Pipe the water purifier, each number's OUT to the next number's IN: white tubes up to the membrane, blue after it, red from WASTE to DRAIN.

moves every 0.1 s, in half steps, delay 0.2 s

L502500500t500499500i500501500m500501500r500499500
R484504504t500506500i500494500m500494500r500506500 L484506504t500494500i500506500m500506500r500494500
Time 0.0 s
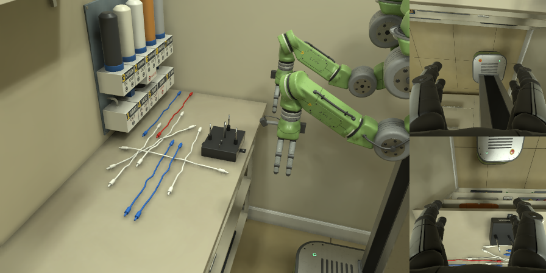C532 R582677593500600500474500403126t518426647i518574647m482574647r482426647e649642569 L568677496500600500526500597126t518574647i518426647m482426647r482574647e635641469

R458514512t500512500i500489500m500489500r500511500 L456514511500498500500t500488500i500512500m500512500r500488500
R432520516501502502500t500511500i500489500m500489500r500511500 L426526516500478500500t500489500i500511500m500511500r500489500
R415520519503508505500t500509499i500490499m500490499r500510499e432516522 L403536516499450498500t500491500i500511500m500511500r500489500e412520531
R413514517502512509500t500506500i500489500m500489500r500511500e460504512 L394534512499422498500t500494500i500511500m500511500r500489500e403508531
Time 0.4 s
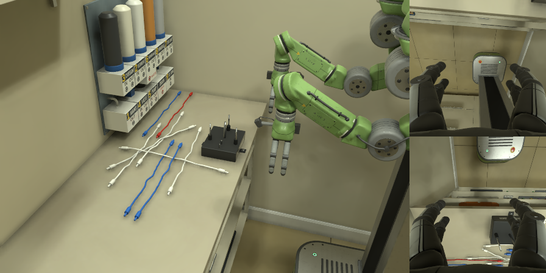C532 R574679595500600500474500403110t518437647i518563647m482563647r482437647e642644572 L560680498500600500520500598109t518563647i518437647m482437647r482563647e627644473

R423502511503514511500t500505500i500489500m500489500r500511500e476492506 L399522507499402496500t500495500i500511500m500511500r500489500e407494526
R441486504505516514500t500505500i500488500m500488500r500512500e463500509 L417506501499392496500t500495500i500511500m500511500r500489500e417478518
R461476498505516512500t500507500i500489500m500489500r500511500e470508505 L437494496501392494500t500493500i500511500m500511500r500489500e433472510
R476472496505516512500t500508500i500489500m500489500r500511500 L456484495503392495500t500492500i500511500m500511500r500489500e452474502
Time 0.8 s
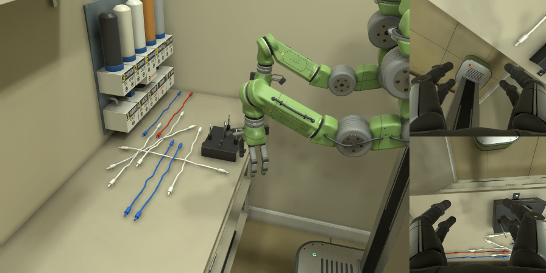C532 R559681598495600502466500406092t518444647i518552647m482552647r482448647e633643574 L541685500505600500466502594091t518556647i518449647m482449647r482551647e612644477

R485468492505514512500t500508500i500488500m500488500r500512500 L469476494506394493500t500492500i500511500m500511500r500489500e466482495
R492468490503514511500t500509500i500488500m500488500r500512500 L481470493510394494500t500491500i500512500m500512500r500488500e482490491
R499466489503514511500t500509500i500488500m500488500r500512500 L489468493511394497500t500491500i500512500m500512500r500488500e499498487
R503466488503514511500t500509500i500488500m500488500r500512500 L499464498511396499500t500492500i500512500m500512500r500488500
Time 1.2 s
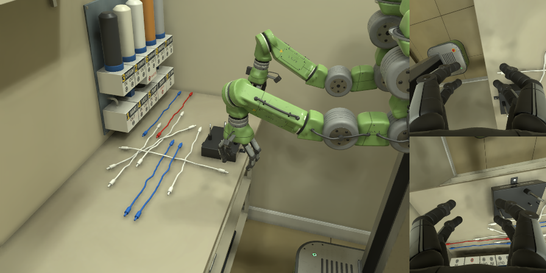C532 R553674597487599507455500411065t518455647i518536647m482536647r482464647e630644574 L532681499508599510406504535065t518545647i518464647m482464647r482536647e600638478

R508468485506514510500t500511500i500488500m500488500r500512500 L506462500510396501500t500489500i500513500m500513500r500487500
R510470486506514510500t500512500i500487500m500487500r500513500 L510460501512396503500t500488500i500513500m500513500r500487500
R512470486504514509500t500512500i500488500m500488500r500512500 L514462503511396507500t500488500i500512500m500512500r500488500e538520495
R512470486504514507500t500512500i500494500m500494500r500506500 L515464506508398508500t500487500i500506500m500506500r500494500e541514500
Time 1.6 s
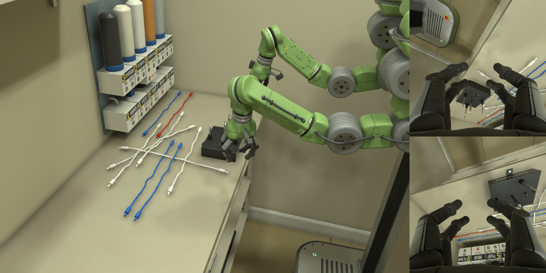C532 R554668594480597512446500416037t518468647i518522647m482522647r482478647e632644572 L532673499495598520408503461037t518532647i518479647m482479647r482521647e604643475

R514472485506514508500t500513500i500496500m500496500r500504500 L515462508506398508500t500487499i500504499m500504499r500496499
R515478483506514508500t500505498i500492497m500492497r500508497 L515462508504398509500t500495498i500509497m500509497r500491497e529510509
R513476483504514507500t500516493i500473487m500473487r500527487 L513460507501400511500t500484493i500527487m500527487r500473487e522500512
R513478483505516503500t500504500i500501500m500501500r500499500 L513462505499400510500t500496501i500499501m500499501r500501501e510494517
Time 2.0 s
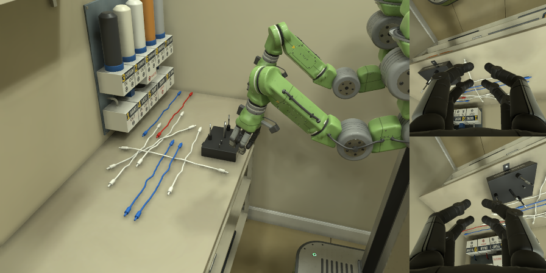C532 R556663592476596518438499421016t518482647i518515647m482515647r482485647e634644570 L533666500478596515450502414016t518518647i518486647m482486647r482515647e611646475

R513478483505516503500t500510497i500489495m500488495r500512495 L509464504498400510500t500490497i500511495m500512494r500488494
R510484486503512503500t500496503i500511505m500507503r500493503 L505470503498424508500t500504503i500488505m500493503r500507503
R506494493502504500500t500497502 L504486501499464504500t500503502i500491503
R502498499
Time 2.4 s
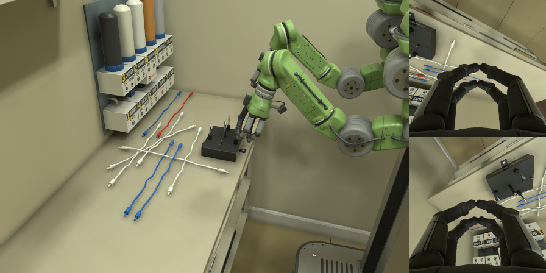C532 R558658589475594524430500429000t518491644i518503643m482506644r482494644e637643568 L535659501467594494518500402000t518509644i518497643m482494644r482506644e614644479

hold
Ri500502500
R502498499m500501500 Lm500499500
hold
L504498499
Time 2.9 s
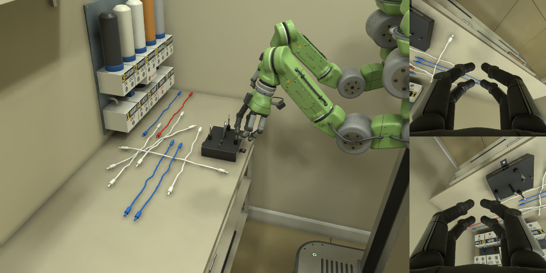C532 R558658588476594524430500429011t518487646i518513646m482513647r482487647e637642568 L535658501467594491526500404010t518513647i518487646m482487647r482513647e613643480

hold
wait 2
R502504500e498508501 L502504500
R502516500e496524501 L502518500e498518501
R502534500e496538501 L502534500e498534500
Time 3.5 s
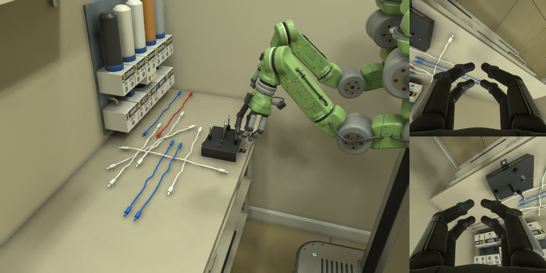C532 R558658588476594524430500429011t518487646i518513646m482513647r482487647e637643568 L535658501467594491526500404010t518513647i518487646m482487647r482513647e613643480

R502546499e498548500 L502546499e498548500
R502554499e500554500 L502554499e500556500
R502558499e500558500 L502558499e500556500
R502554500e500554500 L502554500e500552500
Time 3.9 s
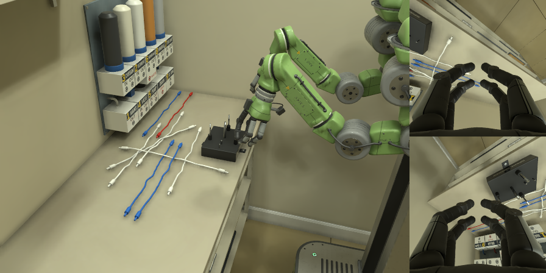C532 R558664588476594524430500429011t518487646i518513646m482513647r482487647e637649568 L536664501467594491526500403010t518513647i518487646m482487647r482513647e613650480

R502544500e498546500 L502544500e498546501
R502532499e496536501 L502530500e496536501
R502516499e496520501 L502516499e496520501
Re496506499 L502504499e496506499
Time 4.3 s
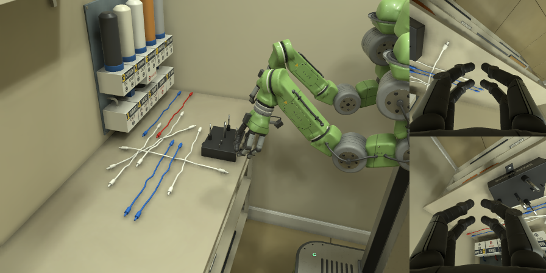C532 R558676588476594524430500429011t518487646i518513646m482513647r482487647e637660568 L536676501467594491526500404010t518513647i518487646m482487647r482513647e614661480

Le496500499
hold
hold
hold
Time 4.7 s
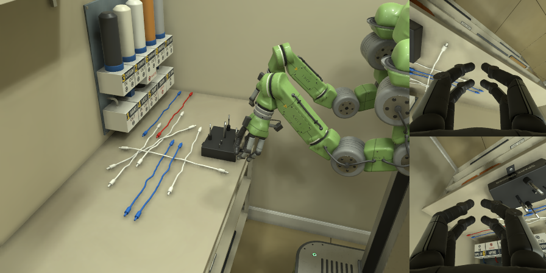C532 R558678588476594524430500429011t518487646i518513646m482513647r482487647e637663568 L536678501467594491526500404010t518513647i518487646m482487647r482513647e613664480

B503503500
B508510499
B515518498
R495500495 B523527498
B530534498
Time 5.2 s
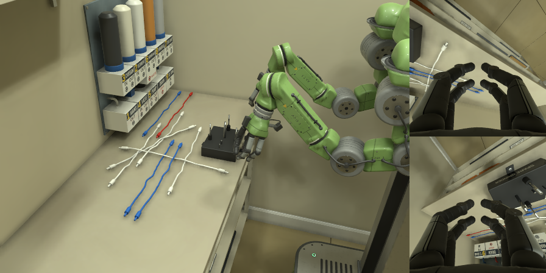C532 R557678587475594524429500429011t518487646i518513646m482513647r482487647e633663565 L534677500466594491526500403010t518513647i518487646m482487647r482513647e609664477

B535541497
L495502497 B538545497
B542549496
B544552496
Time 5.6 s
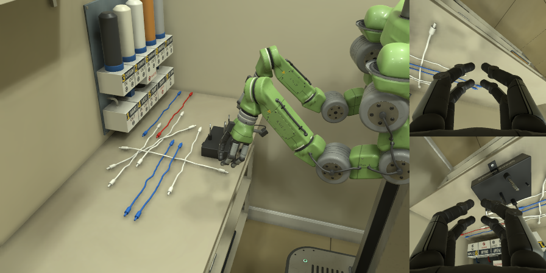C532 R543678578476594524429500430011t518487646i518513646m482513647r482487647e620663557 L519678491467594491525500403010t518513647i518487646m482487647r482513647e597664469

B545553496
B545553496
B544551496
B541548497
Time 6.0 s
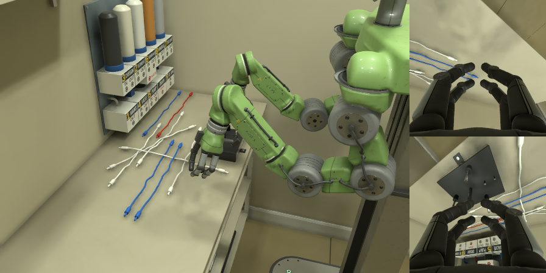C532 R520678563476594525428500430011t518487646i518513646m482513647r482487647e598663542 L496678476467594491524500403010t518513647i518487646m482487647r482513647e573664454

B538544497
L506496501500500500500 B533539497
B527532497
B521525498
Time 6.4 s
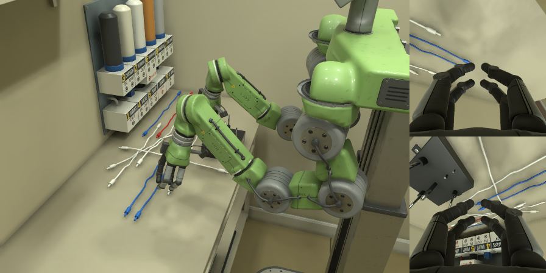C532 R496678548477594525427500431011t518487646i518513646m482513647r482487647e572663524 L470678461467594492523500403010t518513647i518487646m482487647r482513647e546663437

L507498504 B514516499
B507508500
hold
hold
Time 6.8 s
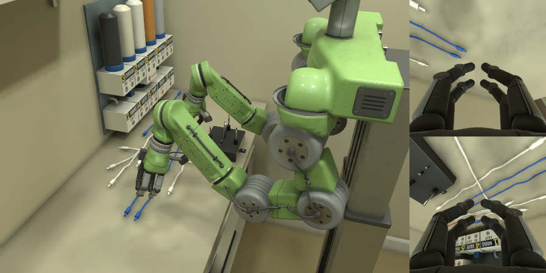C532 R486678541477594525427501432011t518487646i518513646m482513647r482487647e564663519 L460678455467594492523500403010t518513647i518487646m482487647r482513647e538663431

hold
hold
R497500497
hold
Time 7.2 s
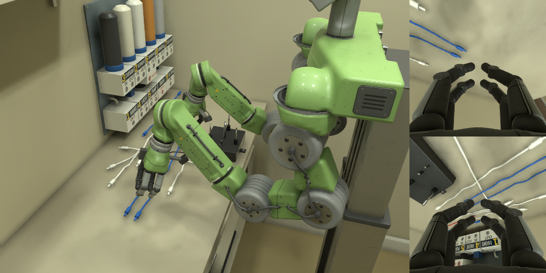C532 R487678542476594525427500432011t518487646i518513646m482513647r482487647e564663519 L461677456467594492523500403010t518513647i518487646m482487647r482513647e538663431

hold
hold
R498504491499468498500 L493494478499500504500
R490510481498434493500 L483492454499500506500
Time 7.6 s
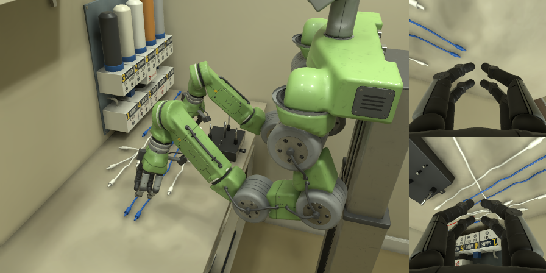C532 R486678542477594525427500432011t518487646i518513646m482513647r482487647e564663519 L460678455467594492523500403010t518513647i518487646m482487647r482513647e537663431

R486514476496418491500e501504504 L478488441500500506500e502498484
R483516477496416491500 L480484441499502504500
R481520477499414489500 L484480442
R477524478499414487500 L488482443
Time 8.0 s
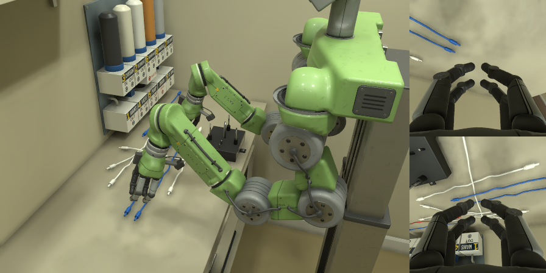C532 R484680538473596512465501406011t518487646i518513646m482513647r482487647e563663520 L457676446464593492522501403010t518513647i518487646m482487647r482513647e537663429

R473528477501414488500 L492490442
R471534478503414486500 L492500442
R469542476505414487500 L492512442499500498500
R467548475508414485500 L492524442
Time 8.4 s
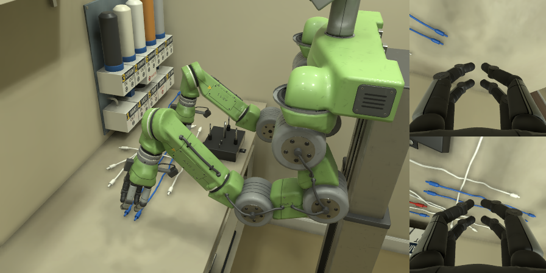C532 R478686533480598496526502404011t518487646i518513646m482513647r482487647e557659522 L454673434463593492522500402010t518513647i518487646m482487647r482513647e536663426

R464554472510414486500 L494536443500500498500
R462558470513416489500 L495542445500500498500
R464562470512422493500 L497542448500500498500
R470556474512434495500 L497538456500500498500
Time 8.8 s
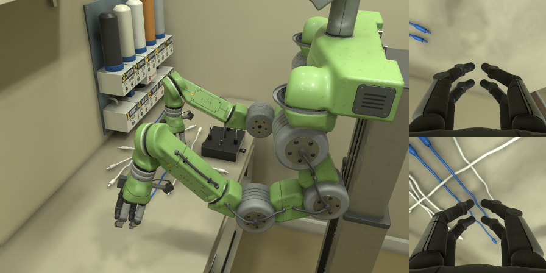C532 R471697527495600494578500438011t518487646i518513646m482513647r482487647e547656521 L452679422465593492521500402010t518513647i518487646m482487647r482513647e537667423

R483534485509460498500 L501522473
R495512495504484501500
L504498501
hold
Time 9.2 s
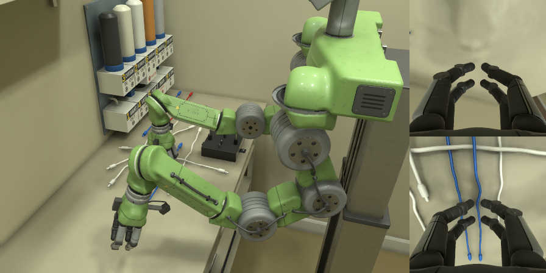C532 R466707523501600500596499472011t518487646i518513646m482513647r482487647e542656519 L451686414466594493521500402010t518513647i518487646m482487647r482513647e537669421

hold
hold
L500500500
hold
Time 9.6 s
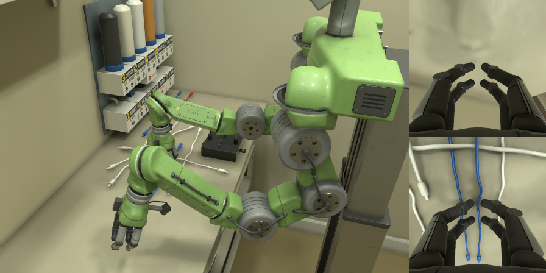C532 R466707523500600500596500472011t518487646i518513646m482513647r482487647e542656519 L451686415466594493521500402010t518513647i518487646m482487647r482513647e537669421

hold
hold
R504520493500508500500e503508497
R504542484500514500500e503518495
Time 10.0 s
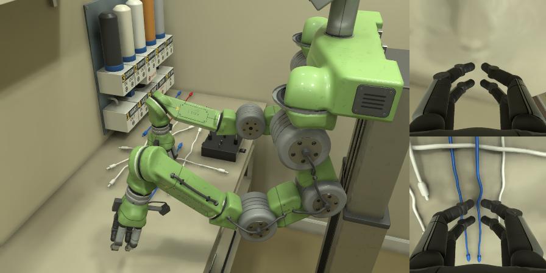C532 R466707523500600500596500472011t518487646i518513646m482513647r482487647e542656519 L451686415466594493521500402010t518513647i518487646m482487647r482513647e537669421

R503546488500510500500e503518495
R501532494e502514499
R500514500 Le498494500
R502504500
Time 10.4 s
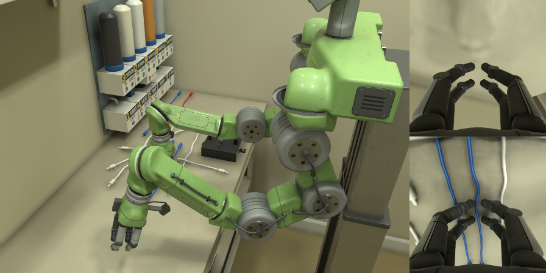C532 R466714521500600500594500466011t518487646i518513646m482513647r482487647e543659518 L451686415466594493522500402010t518513647i518487646m482487647r482513647e537670421

Rr500499500
hold
Rt500502500i500498500m500498500r500502500
Rt500504500i500496500m500496500r500504500
Rt500504500
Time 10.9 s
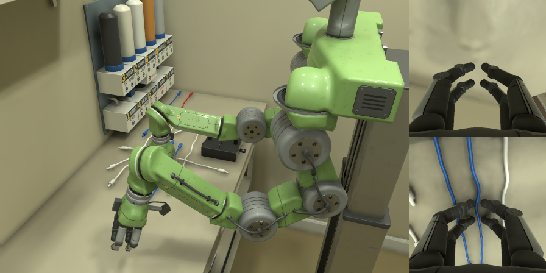C532 R466715521500600500594500466010t518487646i518513646m482513646r482487646e543659518 L451686415466594493521500402010t518513647i518487646m482487647r482513647e537669421

Rt500504500i500496500m500496500r500504500
Rt500504500i500496500m500496500r500504500
Rt500505500i500495500m500496500r500504500
Rt500506500m500495500r500505500
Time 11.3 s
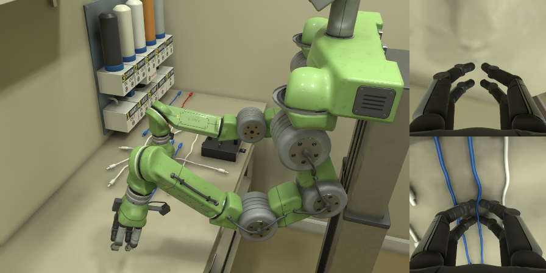C532 R466715521500600500594500466004t518491647i518510647m482509647r482492647e543659518 L451686415466594493521500402010t518513647i518487646m482487647r482513647e537669421

Rt500507500i500494500m500494500r500506500
Rt500502499i500498499m500493499r500507499
Rm500492499r500507499
Rt500510496i500489495m500489495r500510495
